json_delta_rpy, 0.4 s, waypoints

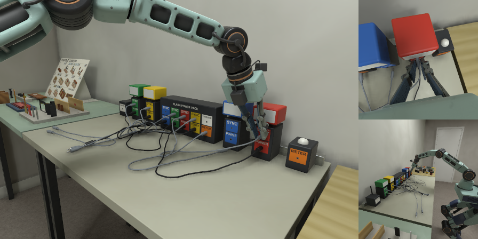R 753 -299 96, 45 -16 -88, 1 -98 18, 17. Base. Camera 115 -565 312, 71 65 -27, 68 -74 2

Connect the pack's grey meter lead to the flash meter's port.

{"arm": {"position": {"x": -2.8, "y": 0.3, "z": 2.3}, "rotation": {"roll": 0.0, "pitch": -0.2, "yaw": 0.0}, "grip": 0.16}, "base": {"forward": 0.5, "left": 0.8, "turn_left": 0.0}}
